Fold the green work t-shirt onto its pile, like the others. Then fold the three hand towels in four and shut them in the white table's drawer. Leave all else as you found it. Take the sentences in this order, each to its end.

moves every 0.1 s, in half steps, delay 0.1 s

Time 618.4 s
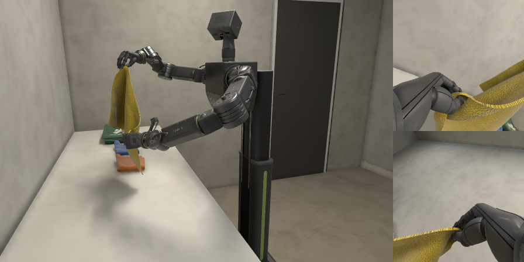C514 R415503570455570444467429438000t512533604i518544606m503541606r489538602l477540592e454512680 L429574527471517594596500529000t514458601i519447607m505452606r490459603l477457592e528539469

hold
hold
hold
hold
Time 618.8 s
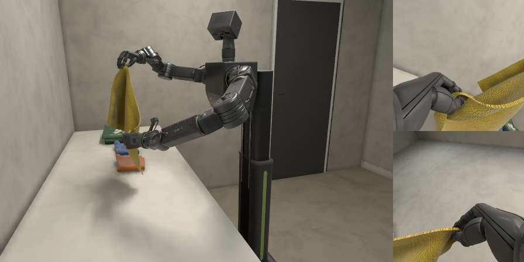C514 R415503570455570444467429438000t512533604i518544606m503541606r489538602l477540592e454512680 L429574527471517594596500529000t514458601i519447607m505452606r490459603l477457592e528539469

hold
hold
hold
hold
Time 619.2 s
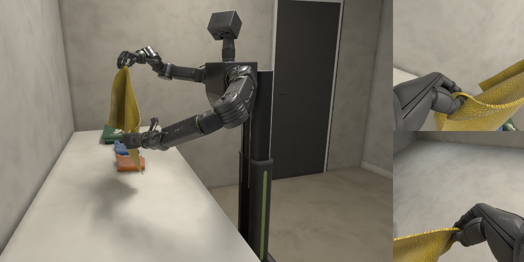C514 R415503570455570444467429438000t512533604i518544606m503541606r489538602l477540592e454512680 L429574527471517594596500529000t514458601i519447607m505452606r490459603l477457592e528539469

L502500502t504474483i497527488m499512494r500499500
Lt502486493i498519493m499508496r500497500l500498500
Lt500505501i498508497m499501498r500493500l500495500
L501498504t499512503i498504498m500499499r500493500l499492500
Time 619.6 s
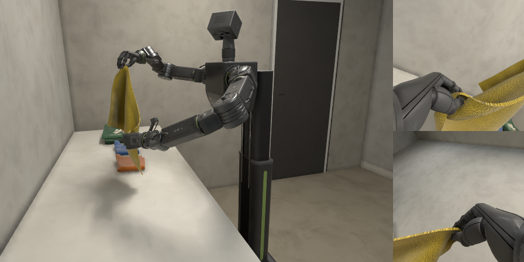C514 R415503570455570444467429438000t512533604i518544606m503541606r489538602l477540592e454512680 L429574527471517594596500529000t513459601i519447607m503452606r490457602l477456592e528539469

Lt499516504i498502498m500497499r500493500l500493500
L501498506t500516503i499500498m500496499r500494500l499493500
L501500504500502500500i500496500m500495500r500494500l500494500
L501500504t500505500i501495500m500495500r500494500l500494500
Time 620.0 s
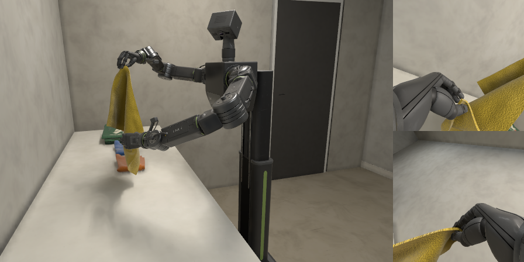C514 R415503570455570444467429438000t512533604i518544606m503541606r489538602l477540592e454512680 L429574527471517594596500529011t512473605i517450605m503449605r490450602l477448592e528539470

L501500504i501495501l500495500
L503502504t500503499i500494500m500495500r500495500l500495500
Lt500503500m500496500r500496500l500496500
L502502502t500505500i500494500m500494500r500494500l500494500
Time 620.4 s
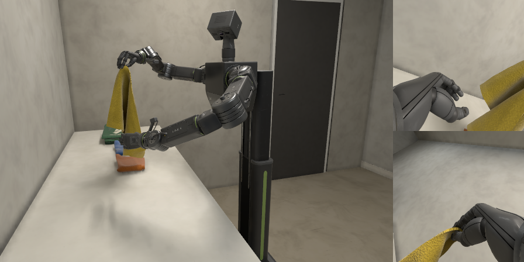C514 R415503570455570444467429438000t512533604i518544606m503541606r489538602l477540592e454512680 L429574528472517595596500528023t512479604i518443605m503443605r490443602l477441592e527539470

L502502502498500500500i500496500m500496500r500496500l500496500
Lt500506500i500494500m500494500r500494500l500494500
L502504502t500504500i500496500m500497500r500496500l500497500
L502504500t500506500i500494500m500494500r500494500l500494500
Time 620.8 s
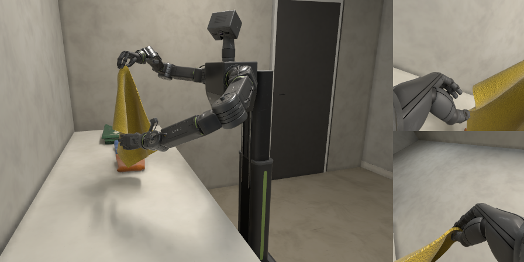C514 R415503570455570444467429438000t512533604i518544606m503541606r489538602l477540592e454512680 L429575528472517594596500528035t512484605i518437605m503437605r490436602l477434592e527539470

L508508490t500504500i500497500m500497500r500497500l500497500
L515512475t500504500i500497500m500496500r500497500l500496500
L527518458t500503500i500498500r500497500
L536522442i500498500m500498500r500498500
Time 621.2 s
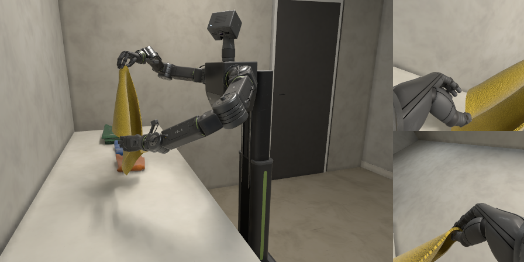C514 R415503570455570444467429438000t512533604i518544606m503541606r489538602l477540592e454512680 L430577525472517594596500528044t512489605i518433605m503432605r490432602l477430592e528539470

L541526437t500502500i500498500m500498500r500498500l500499500
L543526437
L542526443500498500500l500499500
L543526447i500499500
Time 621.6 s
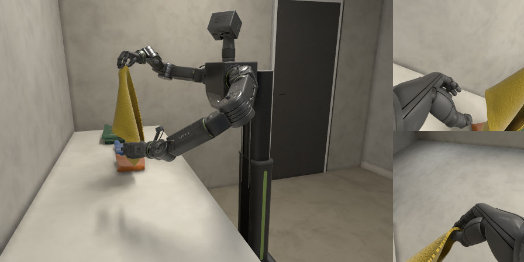C514 R415503570455570444467429438000t512533604i518544606m503541606r489538602l477540592e454512680 L436581515472517594596500528048t512491605i518430605m503430605r490430602l477428592e532537468

L542526453500496500500t500501500m500499500r500499500
L544526455500496500500
L541524459500494500500i500499500l500499500
L540522466
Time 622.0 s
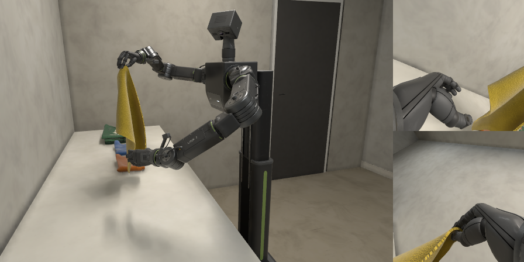C514 R415503570455570444467429438000t512533604i518544606m503541606r489538602l477540592e454512680 L443585506470517594595500531050t512492605i518430605m503429605r490429602l477427592e538537467

L534518473500496500500
L527514481
L518508488
hold
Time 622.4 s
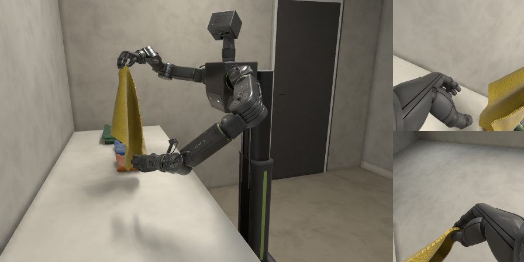C514 R415503570455570444467429438000t512533604i518544606m503541606r489538602l477540592e454512680 L448589501468517593594500533050t512492605i518429605m503429605r490429602l477426592e542537466

hold
L502500502
hold
hold
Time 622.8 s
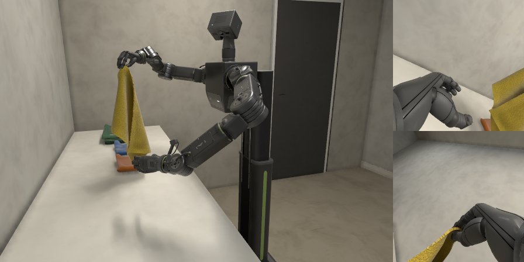C514 R415503570455570444467429438000t512533604i518544606m503541606r489538602l477540592e454512680 L448589501468517593594500533050t512492605i518429605m503429605r490429602l477426592e542537466

hold
hold
hold
hold
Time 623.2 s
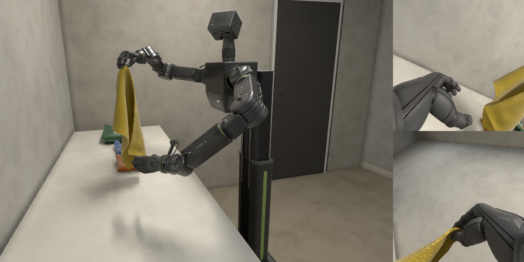C514 R415503570455570444467429438000t512533604i518544606m503541606r489538602l477540592e454512680 L448589501468517593594500533050t512492605i518429605m503429605r490429602l477426592e542537466

hold
hold
hold
hold
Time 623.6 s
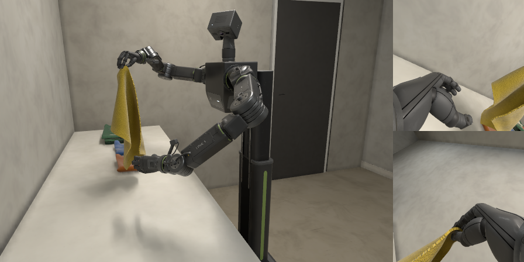C514 R415503570455570444467429438000t512533604i518544606m503541606r489538602l477540592e454512680 L448589501468517593594500533050t512492605i518429605m503429605r490429602l477426592e542537466

hold
hold
hold
hold
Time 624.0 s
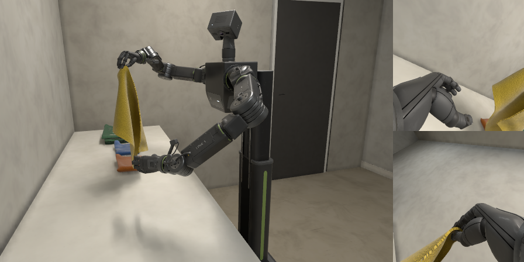C514 R415503570455570444467429438000t512533604i518544606m503541606r489538602l477540592e454512680 L448589501468517593594500533050t512492605i518429605m503429605r490429602l477426592e542537466

hold
hold
hold
hold
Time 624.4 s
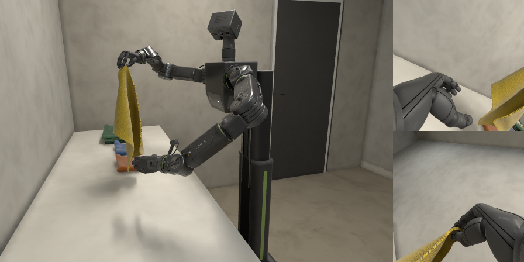C514 R415503570455570444467429438000t512533604i518544606m503541606r489538602l477540592e454512680 L448589501468517593594500533050t512492605i518429605m503429605r490429602l477426592e542537466

hold
hold
hold
hold
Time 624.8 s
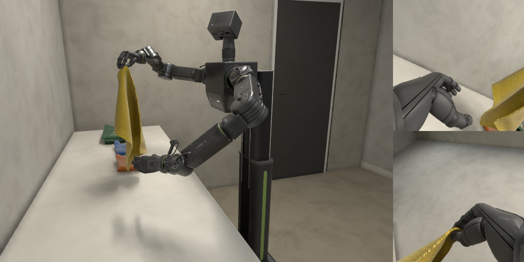C514 R415503570455570444467429438000t512533604i518544606m503541606r489538602l477540592e454512680 L448589501468517593594500533050t512492605i518429605m503429605r490429602l477426592e542537466

hold
hold
hold
hold
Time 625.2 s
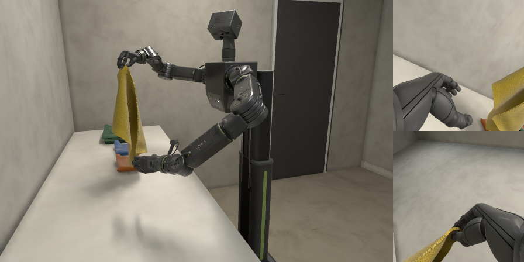C514 R415503570455570444467429438000t512533604i518544606m503541606r489538602l477540592e454512680 L448589501468517593594500533050t512492605i518429605m503429605r490429602l477426592e542537466

hold
hold
hold
hold
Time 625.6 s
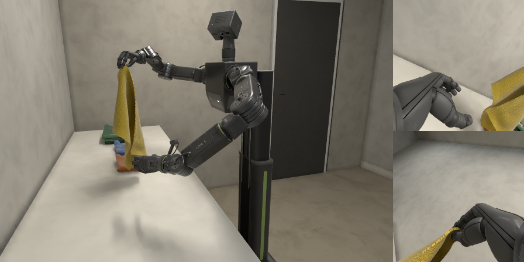C514 R415503570455570444467429438000t512533604i518544606m503541606r489538602l477540592e454512680 L448589501468517593594500533050t512492605i518429605m503429605r490429602l477426592e542537466

hold
hold
hold
hold
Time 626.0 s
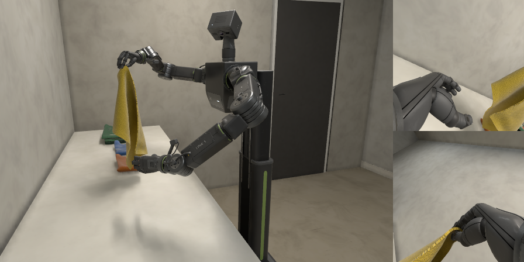C514 R415503570455570444467429438000t512533604i518544606m503541606r489538602l477540592e454512680 L448589501468517593594500533050t512492605i518429605m503429605r490429602l477426592e542537466

hold
hold
hold
hold
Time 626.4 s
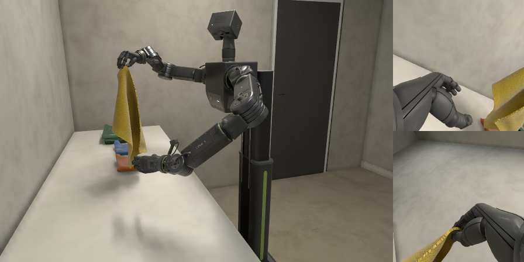C514 R415503570455570444467429438000t512533604i518544606m503541606r489538602l477540592e454512680 L448589501468517593594500533050t512492605i518429605m503429605r490429602l477426592e542537466

hold
hold
hold
hold
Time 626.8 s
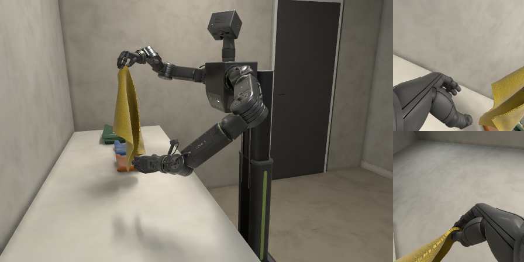C514 R415503570455570444467429438000t512533604i518544606m503541606r489538602l477540592e454512680 L448589501468517593594500533050t512492605i518429605m503429605r490429602l477426592e542537466

hold
hold
hold
hold
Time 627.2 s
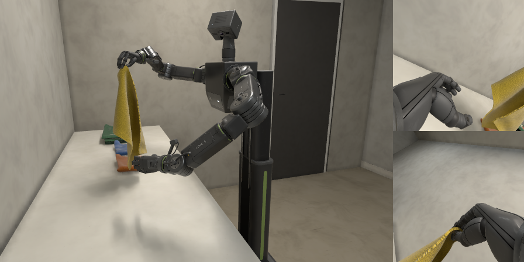C514 R415503570455570444467429438000t512533604i518544606m503541606r489538602l477540592e454512680 L448589501468517593594500533050t512492605i518429605m503429605r490429602l477426592e542537466

hold
hold
hold
hold
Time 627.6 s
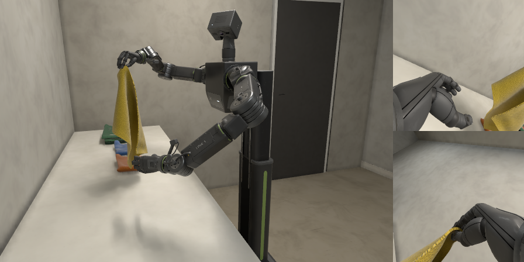C514 R415503570455570444467429438000t512533604i518544606m503541606r489538602l477540592e454512680 L448589501468517593594500533050t512492605i518429605m503429605r490429602l477426592e542537466

hold
hold
hold
hold
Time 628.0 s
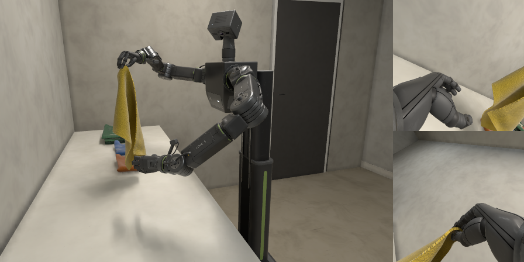C514 R415503570455570444467429438000t512533604i518544606m503541606r489538602l477540592e454512680 L448589501468517593594500533050t512492605i518429605m503429605r490429602l477426592e542537466

hold
hold
hold
hold
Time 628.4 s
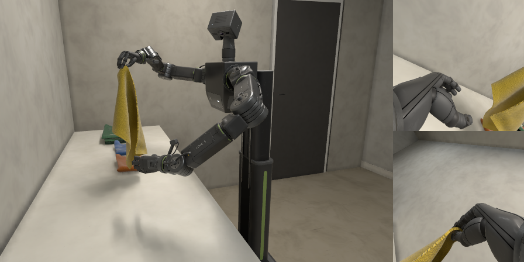C514 R415503570455570444467429438000t512533604i518544606m503541606r489538602l477540592e454512680 L448589501468517593594500533050t512492605i518429605m503429605r490429602l477426592e542537466

hold
hold
hold
hold
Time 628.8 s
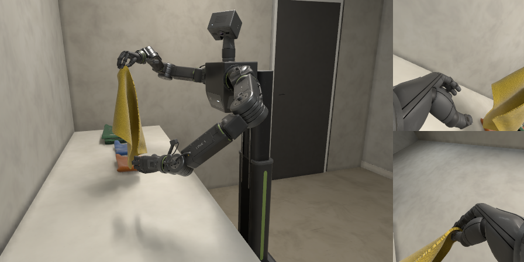C514 R415503570455570444467429438000t512533604i518544606m503541606r489538602l477540592e454512680 L448589501468517593594500533050t512492605i518429605m503429605r490429602l477426592e542537466

hold
hold
hold
hold
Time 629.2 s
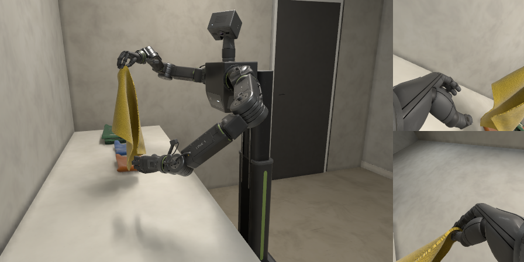C514 R415503570455570444467429438000t512533604i518544606m503541606r489538602l477540592e454512680 L448589501468517593594500533050t512492605i518429605m503429605r490429602l477426592e542537466

hold
hold
hold
hold
